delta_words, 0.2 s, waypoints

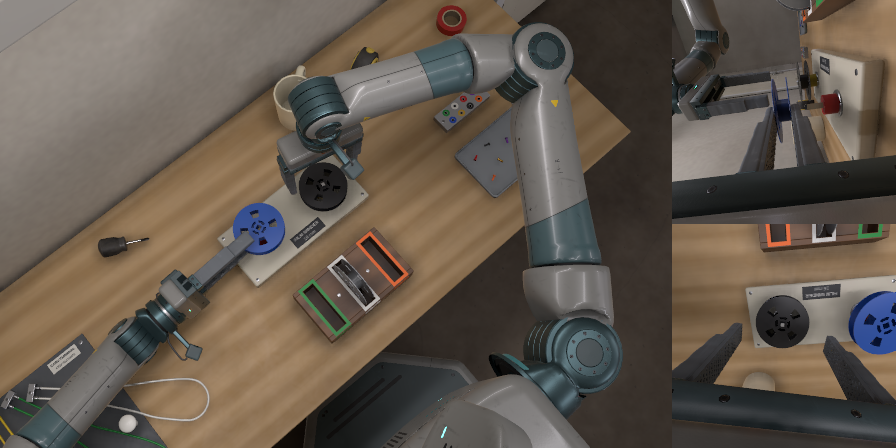R -21 1122 413, 0 100 0, -89 0 -46, 108. L -155 1166 296, 73 0 68, 1 100 0, 19. Base. Camera 1265, 0 96 27, 100 0 0

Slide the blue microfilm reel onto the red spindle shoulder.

R right 0 L down 6 near 1 cw 2 close 19 B500500500
